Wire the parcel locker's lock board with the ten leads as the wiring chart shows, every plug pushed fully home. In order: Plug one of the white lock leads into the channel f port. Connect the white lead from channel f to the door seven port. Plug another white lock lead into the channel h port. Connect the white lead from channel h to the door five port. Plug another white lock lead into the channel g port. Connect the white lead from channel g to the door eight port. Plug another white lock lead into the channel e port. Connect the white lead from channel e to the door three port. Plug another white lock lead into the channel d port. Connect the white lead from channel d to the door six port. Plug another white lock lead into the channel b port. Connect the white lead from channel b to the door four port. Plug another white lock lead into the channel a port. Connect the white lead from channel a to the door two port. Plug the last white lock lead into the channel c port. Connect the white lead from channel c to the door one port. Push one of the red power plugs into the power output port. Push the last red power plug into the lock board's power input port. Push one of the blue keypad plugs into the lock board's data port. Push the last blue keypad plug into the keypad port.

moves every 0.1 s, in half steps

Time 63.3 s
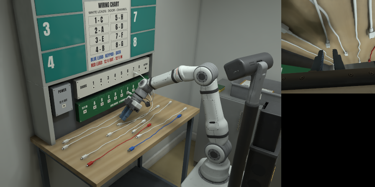C524 R475682571442575468549500413022e578601541

R500500500
R497510497
R490526492498500499500
R486538491
R489536494
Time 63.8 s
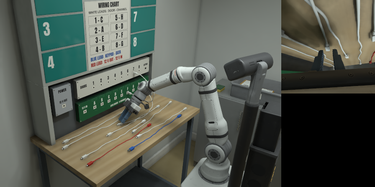C524 R474686570442575467549499413022e576602542

R496524499
hold
R500502500
hold
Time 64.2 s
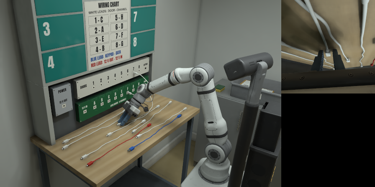C524 R473690570442575467549500413022e574602543

R500500500499500502478
R500500500
hold
hold
